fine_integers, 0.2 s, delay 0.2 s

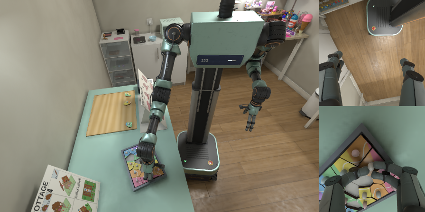R 556 -338 31, 0 0 -100, 99 -13 0, 5, tips 0 -14 130, 12 11 131, -12 6 129. L 173 243 85, 0 -3 -100, -100 7 0, 126, tips 0 75 145, 12 -74 147, -12 -74 147. Base. Camera 946 -197 930, -71 -12 -69, -12 99 -5
55597,-33815,3134,-23597,-20687,-46,457,0,-1354,12999,1152,1067,13148,-1151,559,12933,17332,24319,8485,21276,-22758,322,12610,0,7514,14544,1152,-7407,14654,-1152,-7407,14654,0,0,0

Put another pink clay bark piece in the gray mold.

55598,-33737,2356,-23499,-20784,-35,0,0,-1114,12878,1151,467,12748,-1152,539,12985,17316,24332,8485,21282,-22765,323,12610,0,7516,14543,1151,-7410,14652,-1152,-7410,14652,-18,14,0
